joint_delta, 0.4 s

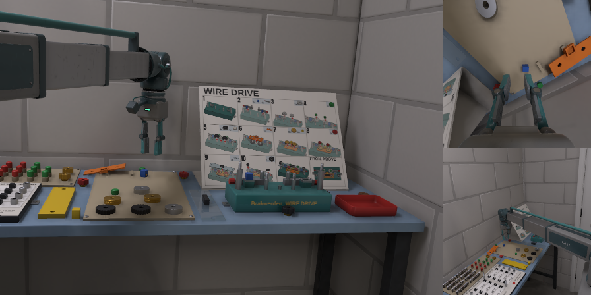R joints 25 91 194 197 0 -91 8, 817 -367 84, 0 0 -100, 55 83 -1, 27. Torso joints 679. Base. Camera -416 -305 331, 96 -20 -19, -19 -98 6

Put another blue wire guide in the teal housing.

R488486503503505516527500 B500500500
